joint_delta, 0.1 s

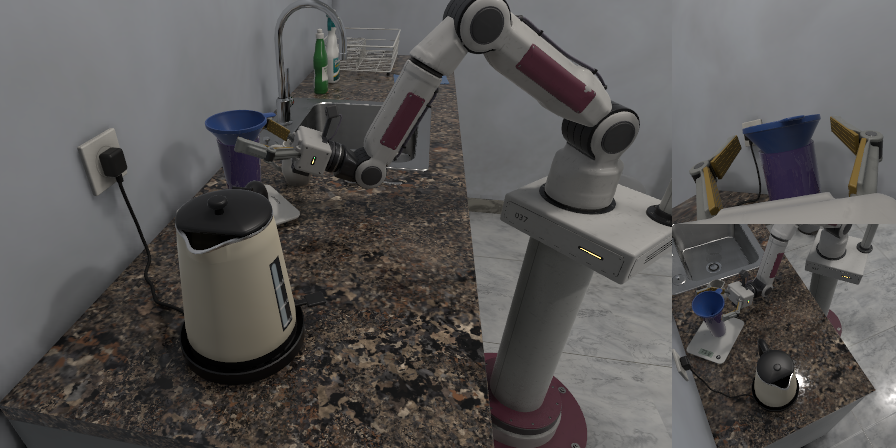R joints 25 50 102 0 -84 0, 725 -325 1106, 84 -39 37, -42 -91 0, 140. Camera 1021 456 1412, -47 -70 -54, -83 56 -1

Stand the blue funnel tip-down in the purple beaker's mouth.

R500469576500455500500
